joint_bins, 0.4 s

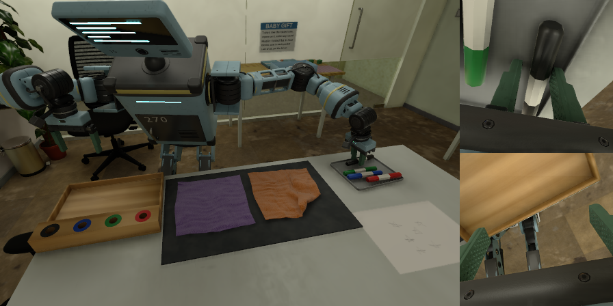R joints 134 52 -80 130 107 -101 81, 381 -205 960, 0 -1 -100, -1 -100 1, 110. L joints 115 120 -102 83 81 -69 80, 130 804 773, -10 22 -97, -92 -40 1, 32. Torso joints 324. Base. Camera 976 331 1351, -83 -7 -55, -8 100 -2

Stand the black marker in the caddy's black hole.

128 128 128 128 128 128 128 255 128 128 128 128 128 128 128 36 128 128 128 128
